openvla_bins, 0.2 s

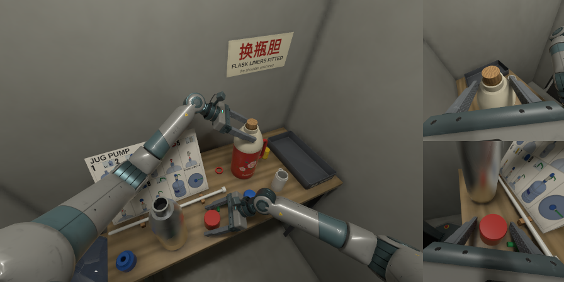R -13 323 730, -76 46 47, 1 -71 71, 94. L 162 -43 738, 87 35 34, -2 71 -70, 92. Base. Camera 766, 0 -71 -71

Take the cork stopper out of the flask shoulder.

130 126 126 128 128 128 187 128 128 128 128 128 128 163 128 128 128
